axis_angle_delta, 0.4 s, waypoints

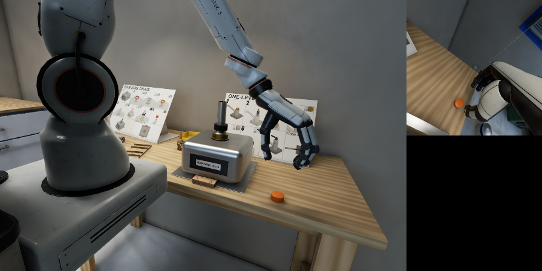R 400 -341 960, -1 -1 -100, 1 -100 1, 58, tips 21 27 176, 30 106 178, 5 106 178, -18 107 173, -39 109 155. Base. Camera -200 -335 1181, 89 36 -29, 39 -92 5

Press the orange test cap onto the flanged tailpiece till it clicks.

position: 0.1 -0.6 -1.7; rotation: -0.96 -0.20 -0.17 1.0; gripper: 5.8; thumb: 0.0 0.0 0.0; index: 0.0 0.0 0.0; middle: 0.0 -0.1 0.0; little: 0.0 0.0 0.0
base: 0.0 0.0 0.0
